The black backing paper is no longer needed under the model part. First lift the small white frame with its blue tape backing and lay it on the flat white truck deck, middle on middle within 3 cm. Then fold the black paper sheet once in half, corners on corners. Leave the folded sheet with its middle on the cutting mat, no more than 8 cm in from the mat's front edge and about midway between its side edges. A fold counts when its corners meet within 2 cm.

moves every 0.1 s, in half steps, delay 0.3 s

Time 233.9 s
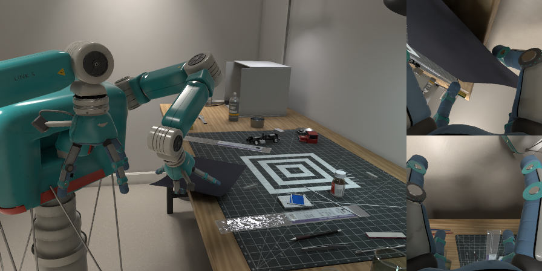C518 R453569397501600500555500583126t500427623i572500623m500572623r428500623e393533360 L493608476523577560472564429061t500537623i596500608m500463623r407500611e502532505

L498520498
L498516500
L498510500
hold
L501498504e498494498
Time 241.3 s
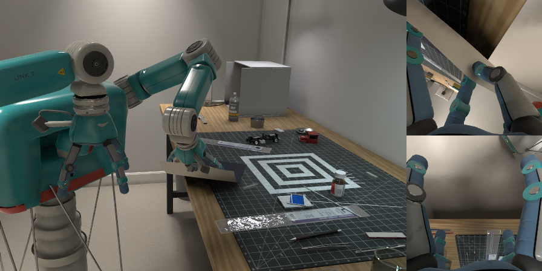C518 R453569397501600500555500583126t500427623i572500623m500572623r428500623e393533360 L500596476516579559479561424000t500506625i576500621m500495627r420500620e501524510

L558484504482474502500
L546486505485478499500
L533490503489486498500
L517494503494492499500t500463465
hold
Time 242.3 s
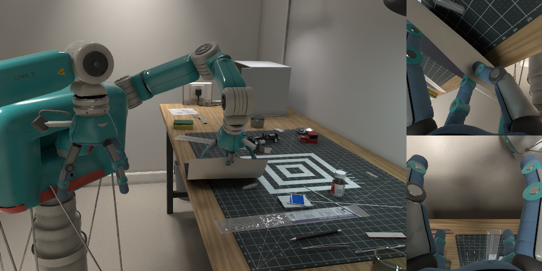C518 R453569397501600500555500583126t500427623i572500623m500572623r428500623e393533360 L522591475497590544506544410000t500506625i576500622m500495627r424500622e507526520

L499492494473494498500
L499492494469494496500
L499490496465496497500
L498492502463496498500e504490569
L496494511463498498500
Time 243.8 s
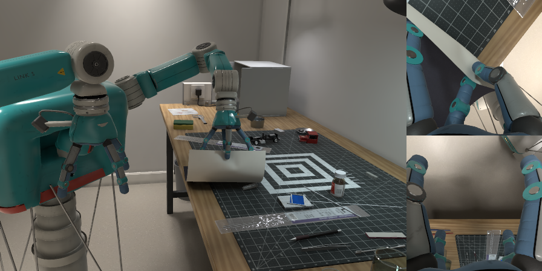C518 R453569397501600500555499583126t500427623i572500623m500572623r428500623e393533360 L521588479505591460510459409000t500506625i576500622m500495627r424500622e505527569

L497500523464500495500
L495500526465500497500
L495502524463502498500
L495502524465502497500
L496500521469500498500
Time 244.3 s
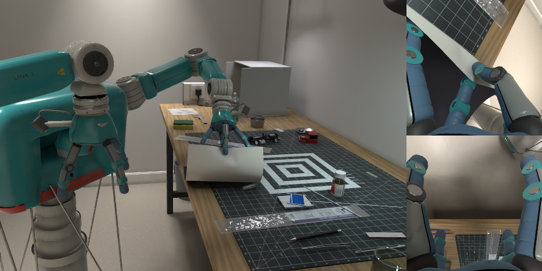C518 R453569397501600500555499583126t500427623i572500623m500572623r428500623e393533360 L520587485508572431508430429000t500505625i576500622m500495627r424500622e496534589

L495500517473500498500
L497500513479500496500
L498500511483500497500
L498500509483502497500
L498498511483502497500
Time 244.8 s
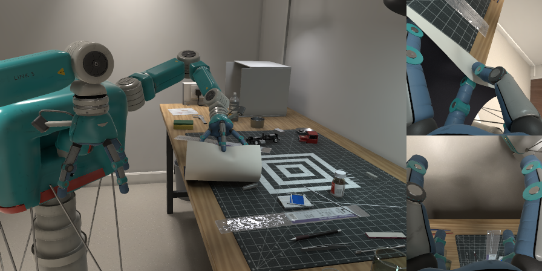C518 R453569397501600500555500583126t500427623i572500623m500572623r428500623e393533360 L520588491509549413506413452000t500505625i576500622m500495627r424500622e488537599

L498498511481500498500
L496500511479500498500
L499502513479500496500
L499502515477500497500
L498504519473500498500
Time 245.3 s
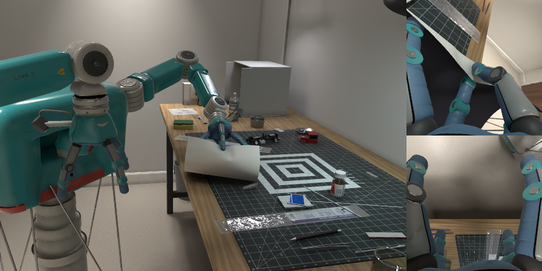C518 R453569397501600500555500583126t500427623i572500623m500572623r428500623e393533360 L519589494510534407504406466000t500505625i576500622m500495627r424500622e485538601

L498506519471498496500
L499504516474498495500
L500502510483500497500
L499500506491500498500
hold
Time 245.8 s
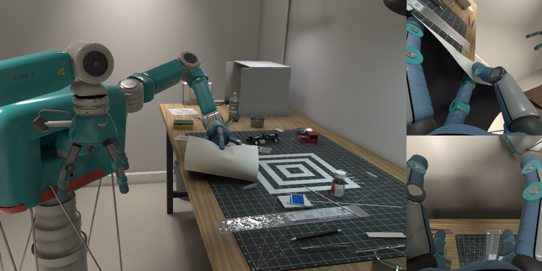C518 R453569397501600500555500583126t500427623i572500623m500572623r428500623e393533360 L519590498511511401502401489000t500505625i576500622m500494628r424500622e486540602

L498498500
hold
hold
hold
hold
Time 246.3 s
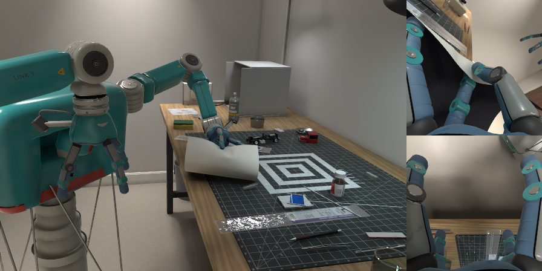C518 R453569397501600500555500583126t500427623i572500623m500572623r428500623e393533360 L519591499511505401500400495000t500505625i576500622m500494628r424500622e487541601

hold
hold
hold
hold
hold
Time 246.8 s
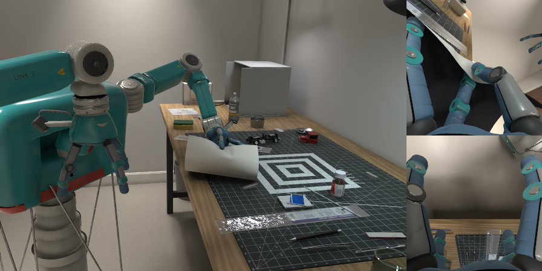C518 R453569397501600500555500583126t500427623i572500623m500572623r428500623e393533360 L519591499511505401500400495000t500505624i576500622m500494628r424500622e487541601

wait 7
L500500518498504500500
L500502537498508500500
L500504551498510500500
L501508561498512500500
L499512566500514500500
L501514565500512502500
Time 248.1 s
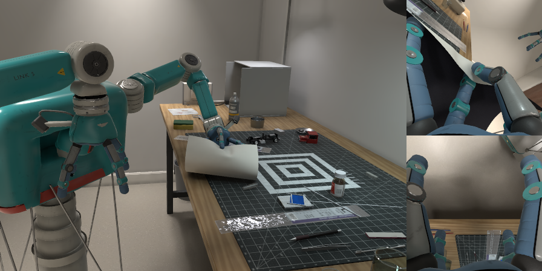C518 R453569397501600500555500583126t500427623i572500623m500572623r428500623e393533360 L519591503508505400500400495000t500505624i576500622m500494628r424500622e486541602

L503514561502510502500
L503516554504508499500
L503512542
L502508530502504500500
L502504518
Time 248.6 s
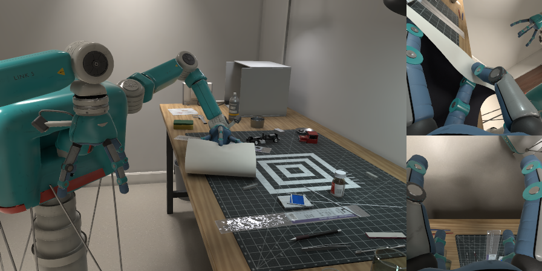C518 R453569397501600500555499583126t500427623i572500623m500572623r428500623e393533360 L519595520497505400500400495000t500505624i576500622m500494628r424500622e482539604

hold
L498498500
hold
hold
hold
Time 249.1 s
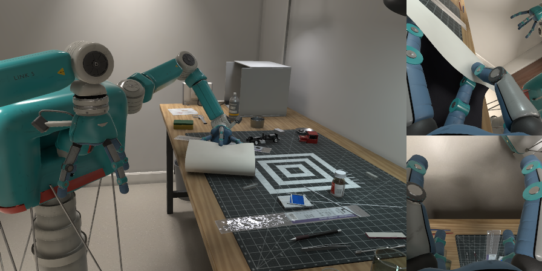C518 R453569397501600500555500583126t500427623i572500623m500572623r428500623e393533360 L520598527494507400500400493000t500505624i576500622m500494628r424500622e482540605

hold
hold
hold
hold
hold
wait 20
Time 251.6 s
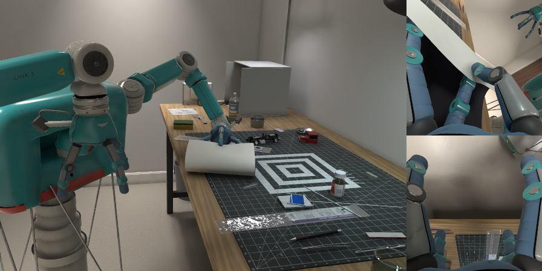C518 R453569397501600500555500583126t500427623i572500623m500572623r428500623e393533360 L520598527494507400500400493000t500504624i576500622m500494628r424500622e482540605

hold
hold
hold
hold
hold
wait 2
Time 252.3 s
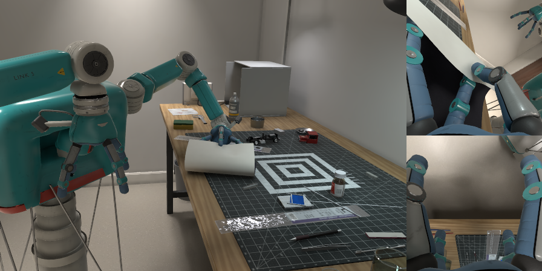C518 R453569397501600500555500583126t500427623i572500623m500572623r428500623e393533360 L520598527494507400500400493000t500504624i576500622m500494628r424500622e482540605

hold
hold
hold
hold
hold
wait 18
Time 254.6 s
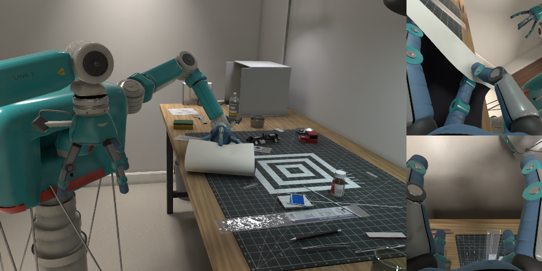C518 R453569397501600500555500583126t500427623i572500623m500572623r428500623e393533360 L520598527494507400500400493000t500504624i576500622m500494628r424500622e482540605

L506510511506506499500
L513524522514512497500
L515530532518514498500
L512526538520512498500
L509518535518508496500
L506512527514504497500
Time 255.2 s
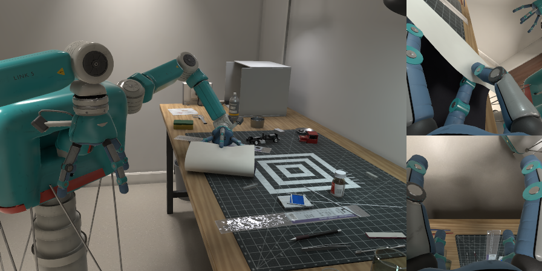C518 R453569397501600500555500583126t500427623i572500623m500572623r428500623e393533360 L521601529489512401499401488000t500504624i576500622m500494628r424500622e483541604

L501504516
hold
hold
L500498500
hold
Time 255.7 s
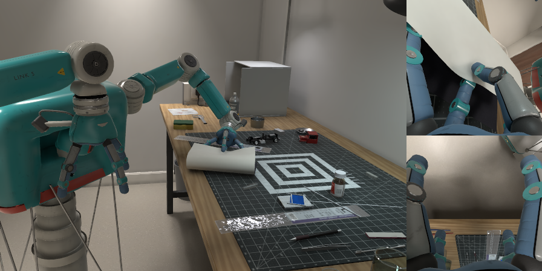C518 R453569397501600500555500583126t500427623i572500623m500572623r428500623e393533360 L523606537483526405496403475000t500505624i576500622m500494628r424500622e484541604

hold
L505504503512502498500
L509512504523506495500
L509514504527506494500
L507512503527504494500
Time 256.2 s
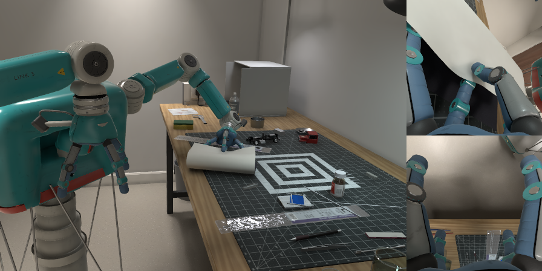C518 R453569397501600500555500583126t500427623i572500623m500572623r428500623e393533360 L523607537483527405496404474000t500505624i576500622m500494628r424500622e484541604

L502510502525504493500
L500508500521502494500
L500504500
L500498502504500499500
hold
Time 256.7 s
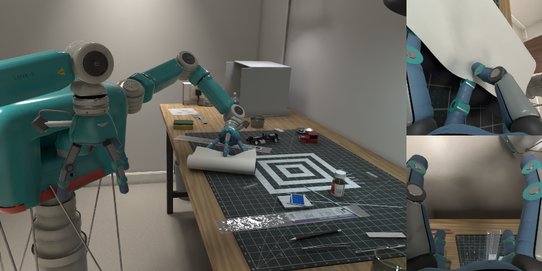C518 R453569397501600500555500583126t500427623i572500623m500572623r428500623e393533360 L525611538481550415489413451000t500505624i576500622m500495628r424500622e483539604

hold
hold
hold
L498500500
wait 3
L490498490500494500500
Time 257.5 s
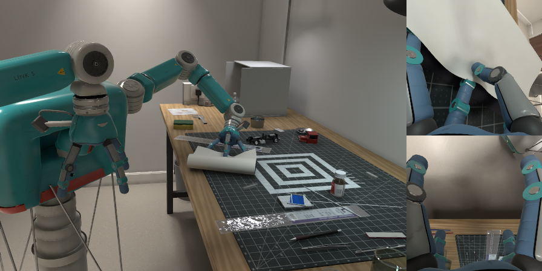C518 R453569397501600500555500583126t500427623i572500623m500572623r428500623e393533360 L526612538482553417488415448000t500505624i576500622m500495628r424500622e482539604

L481498479500488500500
L477496476500486500500
L477496476500484500500
L479498480502486500500
L483498485500490500500
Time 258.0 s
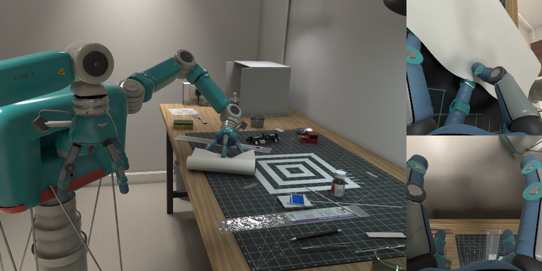C518 R453569397501600500555500583126t500427623i572500623m500572623r428500623e393533360 L523612535487553416492415448000t500505624i576500622m500495628r424500622e481538605

L490498492500494500500
hold
hold
hold
hold
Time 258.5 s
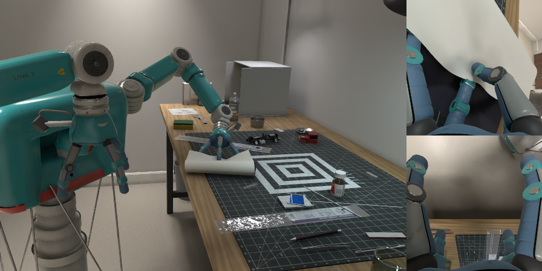C518 R453569397501600500555500583126t500427623i572500623m500572623r428500623e393533360 L519612531495553416497415447000t500505624i576500622m500495628r424500622e477536606

L500496500
L502496498
hold
L500498500
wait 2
L498500500
L498504500
L498506502
hold
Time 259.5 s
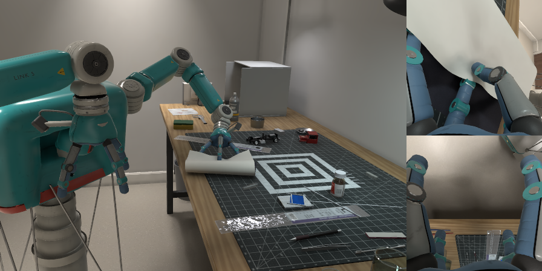C518 R453569397501600500555500583126t500427623i572500623m500572623r428500623e393533360 L520612530495553416497415447000t500505624i576500622m500495628r424500622e477536606

L500500500
L500502500
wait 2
L496500493500494500500
L487500478500486500500
L481500467500480500500
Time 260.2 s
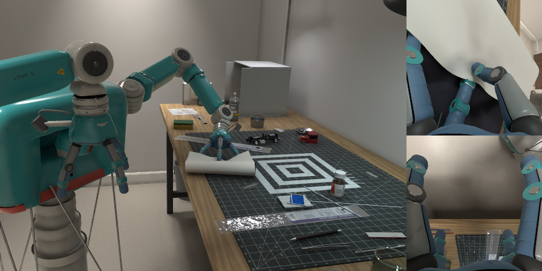C518 R453569397501600500555499583126t500427623i572500623m500572623r428500623e393533360 L520613530495553415497415447000t500505624i576500622m500495627r424500622e478536606

L480500463500478500500
L480500463500478500500
L480498463500478500500
L480498463502478500500
L483498467502480500500
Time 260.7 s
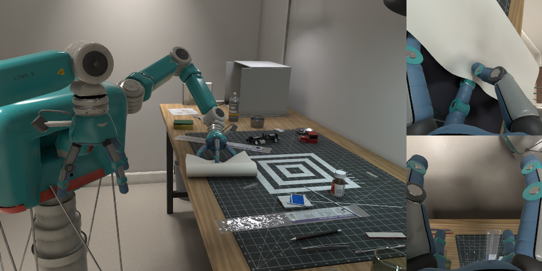C518 R453569397501600500555500583126t500427623i572500623m500572623r428500623e393533360 L517613524506553415504415447000t500505624i576500622m500495627r424500622e476536607

L485500477500486500500
L492500489
hold
hold
hold
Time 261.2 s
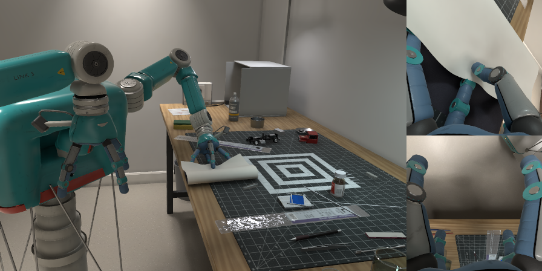C518 R453569397501600500555500583126t500427623i572500623m500572623r428500623e393533360 L513613516522553418513415449000t500505624i576500622m500495627r424500622e475538608

hold
hold
hold
hold
hold
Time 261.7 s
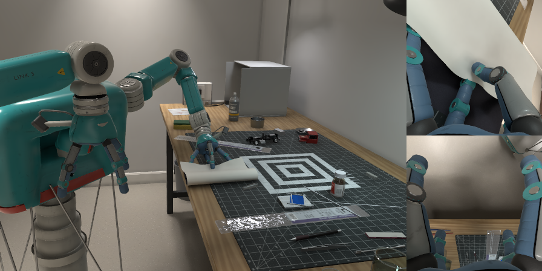C518 R453569397501600500555500583126t500427623i572500623m500572623r428500623e393533360 L513613515522553418513415449000t500505624i576500622m500495627r424500622e475538608

hold
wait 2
L502486508500502500500
L506476517500504500500
L508482529500508500500
L512494536500512500500
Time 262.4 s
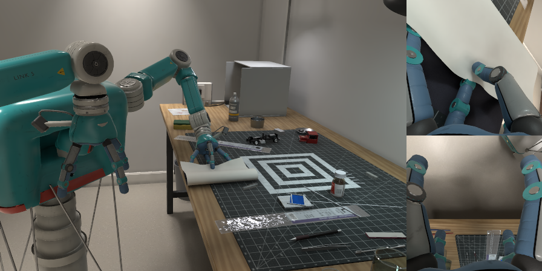C518 R453569397501600500555500583126t500427623i572500623m500572623r428500623e393533360 L513613515522553418513415449000t500505625i576500622m500495627r424500622e475538608

L512502536500512502500
L508504529500510502500
L503502516
hold
hold
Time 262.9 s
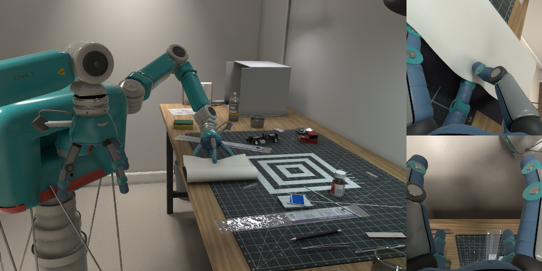C518 R453569397501600500555500583126t500427623i572500623m500572623r428500623e393533360 L515611523515553417510415448000t500505625i576500622m500495627r424500622e473533608

hold
hold
hold
L500498502
hold
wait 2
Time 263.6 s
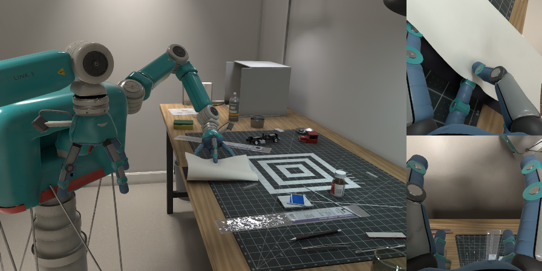C518 R453569397501600500555500583126t500427623i572500623m500572623r428500623e393533360 L516612524513553416509415447000t500506625i576500622m500496627r424500622e473533608

hold
hold
hold
hold
hold
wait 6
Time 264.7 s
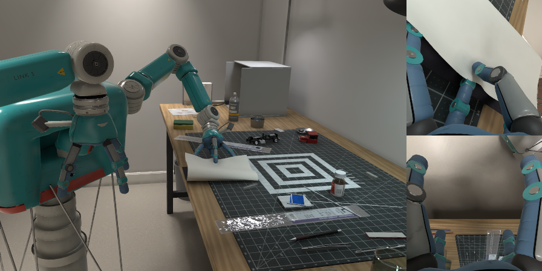C518 R453569397501600500555500583126t500427623i572500623m500572623r428500623e393533360 L516612524513553416509415447000t500505625i576500622m500496627r424500622e473533608

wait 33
Lm500552440
hold
hold
R505500513508502498500t500507500i493500500m500493500r507500500
R514502528516506499500t500512500i488500500m500488500r512500500
R523506542522510497500t500511500i489500500m500489500r511500500
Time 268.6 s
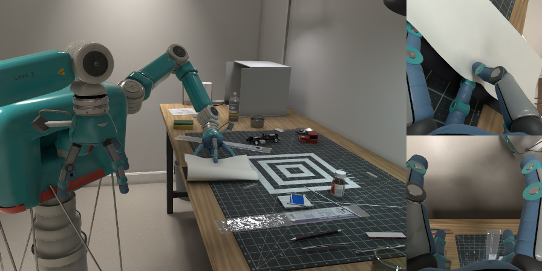C518 R453569397501600500555500583126t500427623i572500623m500572623r428500623e393533360 L516612524513553416509415447000t500506625i576500622m500496627r424500622e473533608

R530508555528512496500t500509499i490500499m500490499r510500499
R531510561532514495500t500506500i490500500m500490500r510500500
R534510562534514495500t500505500i490500500m500490500r510500500
R534510564533514493500t500505500i495500500m500495500r505500500
R534512562533514493500t500506500i496500500m500496500r504500500e519528504
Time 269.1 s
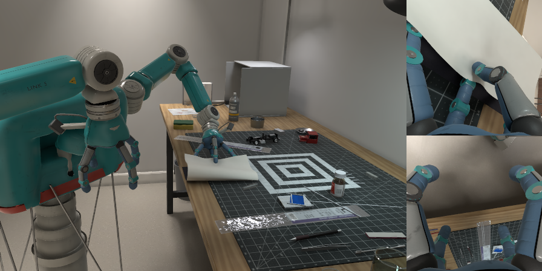C518 R459571408504598519561483577103t500442623i558500623m500558623r442500623e397536361 L516612524513553416509415447000t500506625i576500622m500496627r424500622e473533608

R534512564536514495500t500500501i493500500m500493500r507500500e517534503
R534510562536514495500t500513500i474500496m500474496r526500496e519540504
R534510564534514495500t500503500i500500499m500500499r500500499e517540505
R532510565534514495500i507500500m500507500r493500500e518540506
R532512565534514495500i513500501e518544508
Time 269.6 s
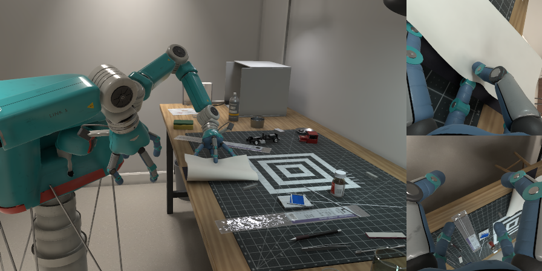C518 R469574426513586549569457558086t500447624i547500623m500547623r453500623e403545362 L516612524513553416509415447000t500506625i576500622m500496627r424500622e473533608

R534514564535514493500 L498498500
R534512564533514493500m500502500r498500500
R532512565534514495500
R532510565534516495500
R532512565536516495500e519550521
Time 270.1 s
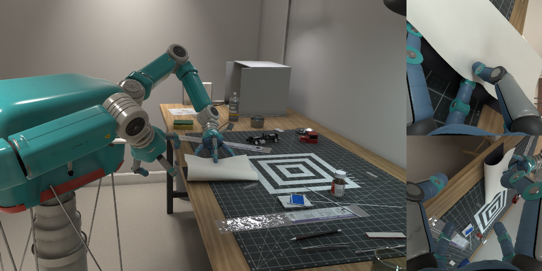C518 R479578444525565571573439531085t500451624i549500623m500549623r451500623e408557364 L516612524513553416509415447000t500506625i576500622m500496627r424500622e473533608

R532512567535514493500
R534512566533514493500
R534512564534514495500
R532512567532514495500
R536514574524510497500
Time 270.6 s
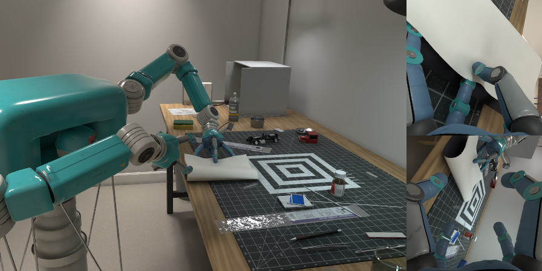C518 R489581463538538585572430499085t500451624i549500623m500549623r451500623e414571370 L516612524513553416509415447000t500506625i576500622m500496627r424500622e473533608

R540514584514506497500e544516564
R542516591
R542516591
R540518586
R534524575
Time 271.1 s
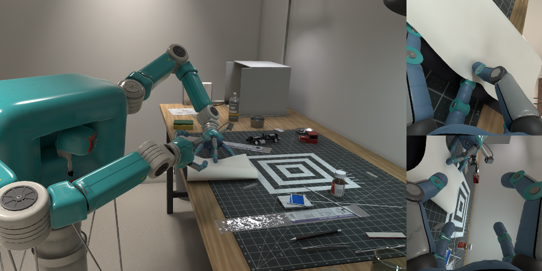C518 R499585484546517587568431477085t500451624i549500623m500549623r451500623e423583384 L516612524513553416509415447000t500506625i576500622m500496627r424500622e473533608

R519532543
R506538511
R501536496
R499534494
R499532494
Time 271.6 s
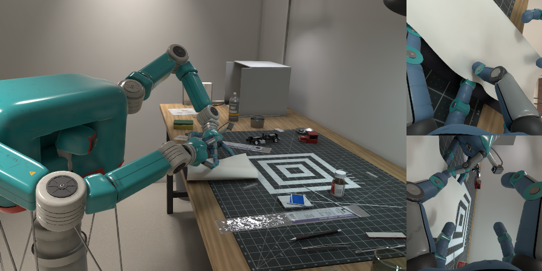C518 R508593502546518587568431478085t500451624i549500623m500549623r451500623e431587405 L516612525513553416509415447000t500506625i576500622m500496627r424500622e473533608

R499532494
R499532496e489524506
R499528496e491520504
R499516496e495512503
Rr499500500e496504501
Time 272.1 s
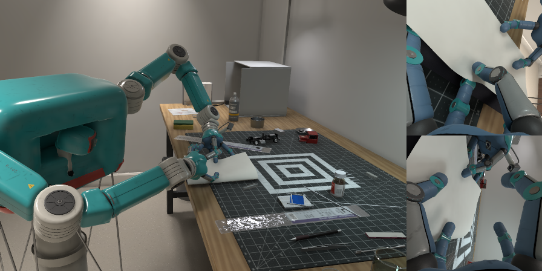C518 R508602500547518587568431477085t500451624i549500623m500549623r451500623e428596407 L516612524513553416509415447000t500506625i576500622m500496627r424500622e473533608

Rr497500500
Rr496500500
Rr495500500
hold
Rr494500500
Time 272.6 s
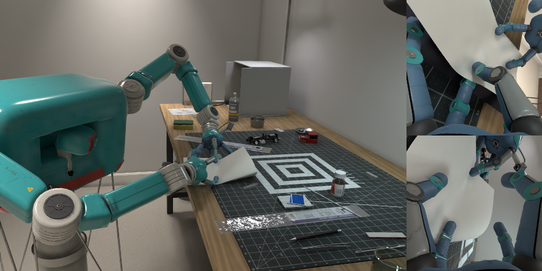C518 R508605499547518587568430478085t500451624i549500623m500549623r454500623e427598408 L516612524513553416509415447000t500506625i576500622m500496627r424500622e473533608

hold
Rr493500499
R498502500
R498504500r493500499
hold
Rr492500499
hold
hold
Rr491500499
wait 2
Rr490500499 L500494500t500468471i502500499m500549449r498500499
L500490500t500486487i509500495m500531473r491500496
L500488502t500512497i518500489m500507490r484500491
L500488502t500521498i515500491m500478496r485500491
R500506498 L501488504t500526499i510500493m500465496r487500490
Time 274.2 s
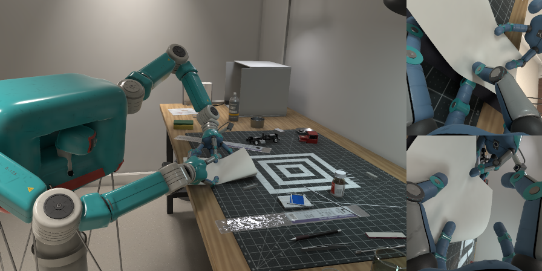C518 R508605500547518587568430478085t500451624i549500623m500549623r452500623e427598408 L516611524513553416509415447000t500506625i576500621m500496627r424500621e473533608

Rr490500498 L499488504i506500495r493500494
L498490509t500508500m500482500
Rr489500498 L497492517t500500501m500490502r497500497
L497492525m500492503
L496492529m500493503
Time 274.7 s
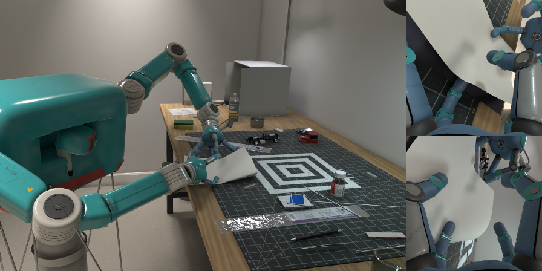C518 R508605500547517587568430478085t500451624i549500623m500549623r452500623e427598408 L516608525513553416508415448043t500532622i593500611m500476621r406500611e471532608

R500504498r488500499 L496490529m500495502
L496486528
L496480519505504497500m500501500
L499474513515508493500m500503499
L500462508523512491500
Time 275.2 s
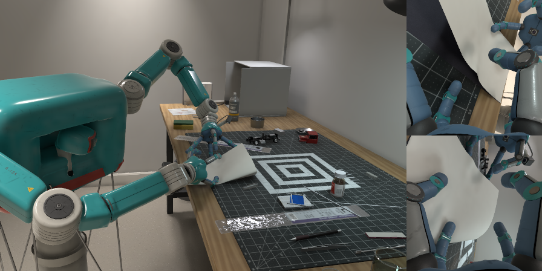C518 R508605500547517587568430478085t500451624i549500623m500549623r452500623e427598408 L515606531513553416509415447053t500532623i596500609m500465624r407500611e466529609

L499452506526514488500
R500506498 L497446507528516486500
L497444507530516488500m500501500
L499448504528516488500
L501454504524514489500
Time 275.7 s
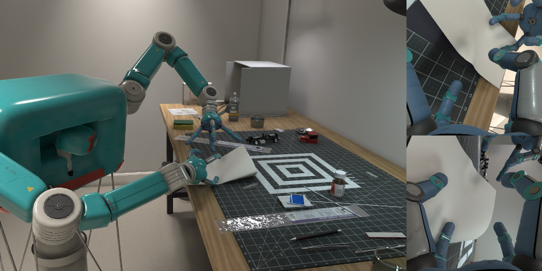C518 R508605500547517587568430478085t500451624i549500623m500549623r451500623e427598408 L514598535511565425498424435052t500532623i596500609m500467623r407500611e459520607

L501462504519510492500
L500474502513508495500
L500486502505504497500
hold
L500498500500500500500
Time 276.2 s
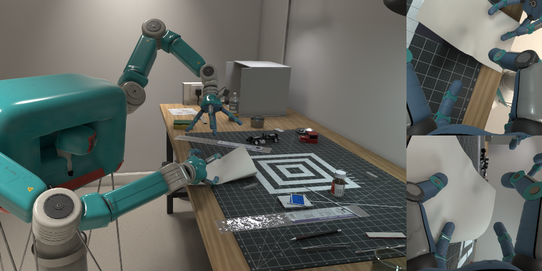C518 R508605500547517587568430478085t500451624i549500623m500549623r451500623e427598408 L513586537510580441481444420051t500532623i596500609m500468623r407500611e453509600

hold
R500504498
hold
Rr490500498 Lr498500498
Lt500506502i497500503m500494502r501500501
